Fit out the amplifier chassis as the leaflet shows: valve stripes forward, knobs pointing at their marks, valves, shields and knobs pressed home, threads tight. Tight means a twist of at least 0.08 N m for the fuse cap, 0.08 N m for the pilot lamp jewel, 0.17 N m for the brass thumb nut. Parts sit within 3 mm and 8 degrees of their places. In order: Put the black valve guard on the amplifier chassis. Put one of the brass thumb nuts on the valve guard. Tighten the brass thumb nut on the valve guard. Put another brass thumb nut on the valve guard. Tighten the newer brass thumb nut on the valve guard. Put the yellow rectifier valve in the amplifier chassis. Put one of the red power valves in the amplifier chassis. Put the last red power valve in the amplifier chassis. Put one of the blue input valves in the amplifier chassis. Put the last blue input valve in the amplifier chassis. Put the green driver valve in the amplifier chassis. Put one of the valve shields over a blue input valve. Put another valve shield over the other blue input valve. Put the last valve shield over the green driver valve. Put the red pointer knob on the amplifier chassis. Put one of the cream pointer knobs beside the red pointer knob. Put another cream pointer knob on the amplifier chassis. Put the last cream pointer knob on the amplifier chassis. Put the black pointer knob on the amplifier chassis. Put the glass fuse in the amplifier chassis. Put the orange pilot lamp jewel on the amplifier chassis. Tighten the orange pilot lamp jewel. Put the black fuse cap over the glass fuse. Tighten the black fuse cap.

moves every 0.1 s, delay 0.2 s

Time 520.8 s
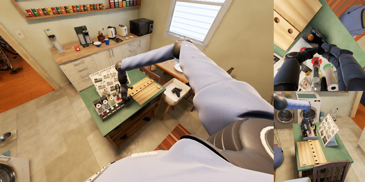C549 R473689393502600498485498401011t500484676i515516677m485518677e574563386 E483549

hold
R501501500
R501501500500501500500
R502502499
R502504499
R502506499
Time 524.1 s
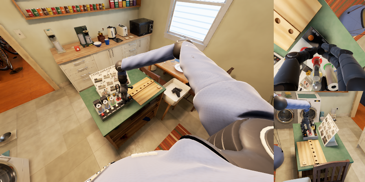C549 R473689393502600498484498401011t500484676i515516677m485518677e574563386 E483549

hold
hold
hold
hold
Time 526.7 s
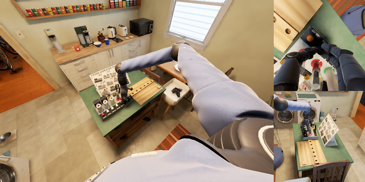C549 R472694394503600497485498401011t500483676i515515677m485518677e572566386 E483549

R502500498
R503500498
R503500498
hold
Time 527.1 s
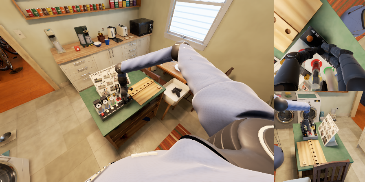C549 R472694393503600497485498401011t500483676i515515677m485518677e572566386 E483549

hold
R501502499
R501503499
R501504499
R502504499
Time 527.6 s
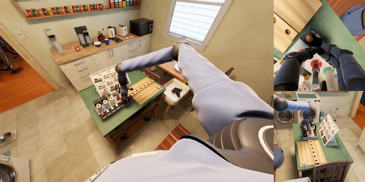C549 R473694393503600498485498401011t500483676i515515677m485518677e573566386 E483549

R501500499
hold
hold
hold
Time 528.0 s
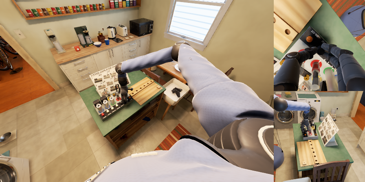C549 R473694393503600498485498401011t500484676i515516677m485518677e573567386 E483549

hold
hold
R502501499
R502502499
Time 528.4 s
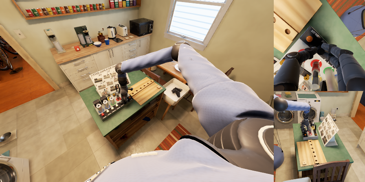C549 R473694393503600497485498401011t500484676i515516677m485518677e573567386 E483549

R502503499
R502504499
hold
hold
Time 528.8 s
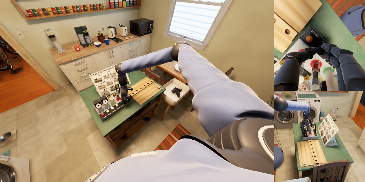C549 R473694393503600498485498401011t500484676i515516677m485518677e573567386 E483549

R502503499
R501501499
hold
hold
R503500500
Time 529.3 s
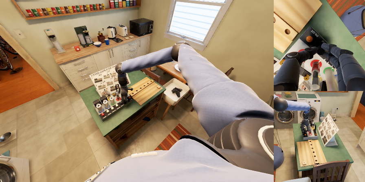C549 R473694393503600498485498401011t500484676i515516677m485518677e573567386 E483549

R503501500
R501502499
R500503498
hold
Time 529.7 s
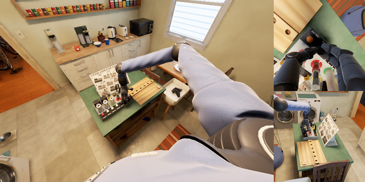C549 R473694393503600497485498401011t500484676i515516677m485518677e573567386 E483549

R502503499
hold
R502502498
R502501497
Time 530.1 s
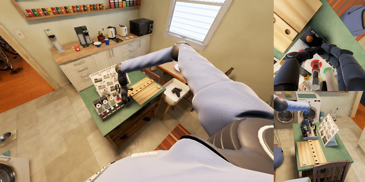C549 R473694393503600498485498401010t500484676i515516677m485518677e573567386 E483549

hold
R501500498
R500501498
R500502498
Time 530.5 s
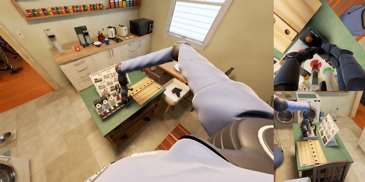C549 R473694393503600498485498401011t500484676i515516677m485518677e573567386 E483549

R501503499
hold
R502503500
hold
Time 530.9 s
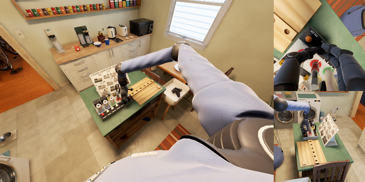C549 R473694393503600498485498401011t500484676i515516677m485518677e573567386 E483549

R501502500
R500502501
R501501501
R501500501
R501501500
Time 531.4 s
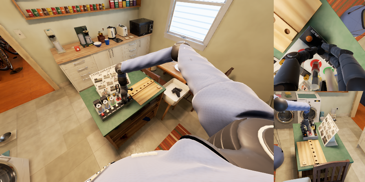C549 R472694393503600497485498401011t500484676i515516677m485518677e572567386 E483549

R501502499
R502502498
R502502499
R501503499
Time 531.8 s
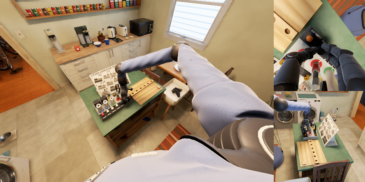C549 R472695393503600497485498401011t500484676i515516677m485518677e572567386 E483549

R501504499
R501504499
R502504499
R501504499i500492498
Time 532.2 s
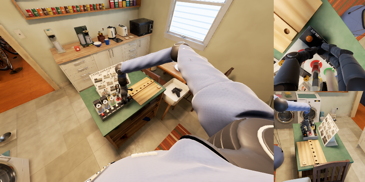C549 R472696393503600498485498401011t500484676i515516677m485518677e572568386 E483549

R501505499
hold
R502504499
R502504499499500500500
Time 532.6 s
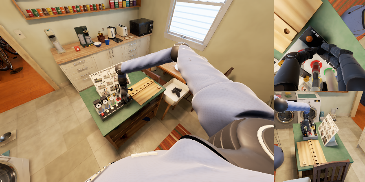C549 R472696394503600498485498401010t500484676i515515677m485518677e572568386 E483549

hold
R502503499
R501500499
hold
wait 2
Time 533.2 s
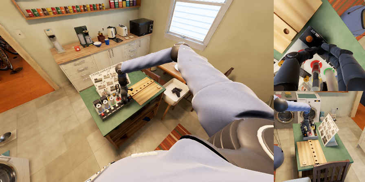C549 R472696393503600497485497401011t500484676i515516677m485518677e572568386 E483549

hold
R502501498502520501500
R502501497504540502500
R502501497504550501500
R501501497502551500500e494517498
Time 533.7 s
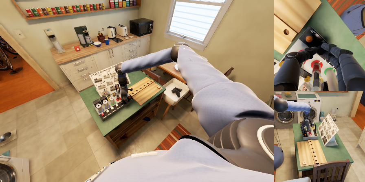C549 R473696393502600497476498403011t500484676i515516677m485518677e573569385 E483549

R501501498501551500500
R501501498501549500500
R501501499500533500500
R500501500500514500500
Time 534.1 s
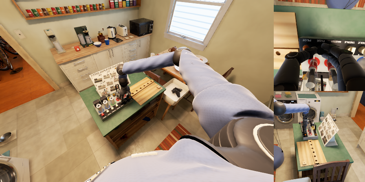C549 R473696392500600500417500444011t500483676i515515677m485517677e577576384 E483549

hold
hold
R501500499500500500500
hold
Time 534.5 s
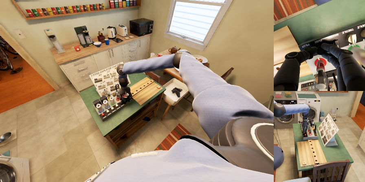C549 R473696392500600500404500471011t500483676i515515677m485517677e578579383 E483549

hold
hold
Rt500512495i500493497m500491497e486499502
R500501500501499500500t500505498i500497499m500496499e485494503
R500501500501498500500t500499500i500501500m500501500e484490504
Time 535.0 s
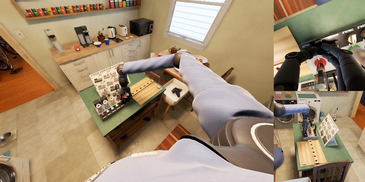C549 R473696392500600500404500471011t500483676i515515677m485517677e578579383 E483549

R501500500500495500500t500499500i500502500m500502500e484489504
R501498501500480500500t500498500i500503500m500503500e484487504
R501496501500462500500t500497500i500504500m500504500
R501497500500452501500t500494499i500507500m500507500
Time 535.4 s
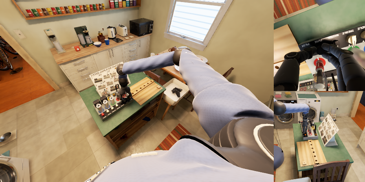C549 R473696392500600500407500464015t500481676i515517677m485519677e577574384 E483549

R501498499500449501500t500494500i500507500m500506501e484488503
R501500499500449500500m500502501
R500500500500452500500i500502501m500500501e477485504
R501502499500470500500
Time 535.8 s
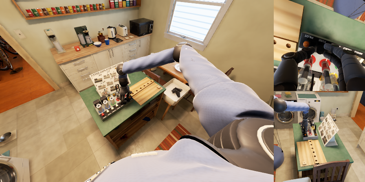C549 R472695393500600500451500413028t500474676i515524678m485525678e576569385 E483549

R501500500500488500500
hold
hold
Rt500504500i500495500m500495500
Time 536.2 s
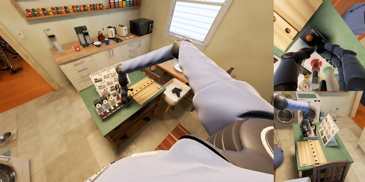C549 R472694393501600500486500401029t500474676i515526678m485525678e573563386 E483549

Ri500494500
Rt500504500i500494500m500494500
Rt500504501i500494500m500494500
Rt500504501i500494500m500494500
Rt500505500i500498499m500500499
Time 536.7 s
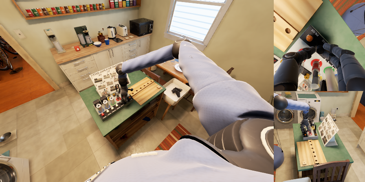C549 R472694393501600500485500401021t500477676i515520678m485520678e573563386 E483549

Rt500503499i500497499m500497499
Rt500508496i500493497m500492497
Rt500513495i500488496m500487496
Rt500510496i500490497m500490497
R502500499500503501500i500491497
R502500499500521500500
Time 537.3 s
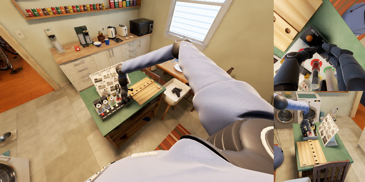C549 R472694393501600500485500401014t500481676i515517678m485517678e573563386 E483549

R502500499500540500500
R502500498500549500500t500511495i500490496m500490496
R502500498500551500500t500512495i500489496m500489496e492516499
R502500498500551500500t500514494i500488495m500488495
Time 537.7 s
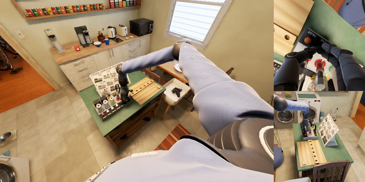C549 R472694393500600500457500410013t500481676i515517678m485517678e575566386 E483549

R502500498501548499500
R502500498500531499500m500489496
R501500499500511500500
hold
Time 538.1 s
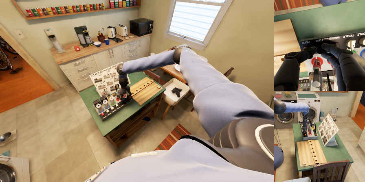C549 R473695392500600500408500461013t500481676i515516678m485516678e577572384 E483549

Rt500512496i500490497m500491497
R502500499500500500500t500509496i500492497m500492497
hold
Rt500505499i500496499m500496499
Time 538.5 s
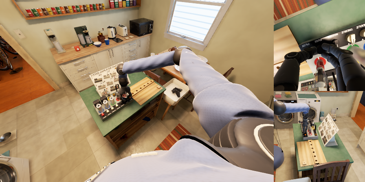C549 R473695392500600500405500470013t500481676i515517678m485517678e577574384 E483549

R501500499500499500500t500501500i500499500m500499500e484493503
Rt500499500i500501500m500501500e484490503
R502500499500499500500t500498500i500503500m500503500e484491503
R502500499500488500500t500497499i500504499m500504499e484490503
R502500500500470500500t500494499i500507499m500508499
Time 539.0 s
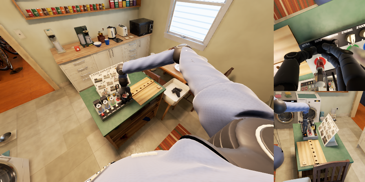C549 R473695392500600500405500469016t500479677i515518679m485518679e576571385 E483549

R500499500500456501500t500495500i500506500m500507500
R500501500500450501500m500504500e481488503
R500500500500450500500i500501500
R500500500500453500500e483494502
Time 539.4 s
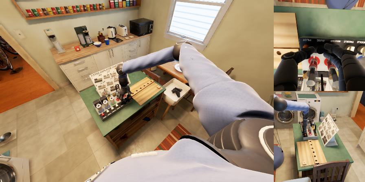C549 R473695392500600500429500430029t500474676i515525678m485525678e575566386 E483549

R501501499500460501500
R502500499500477501500
hold
hold
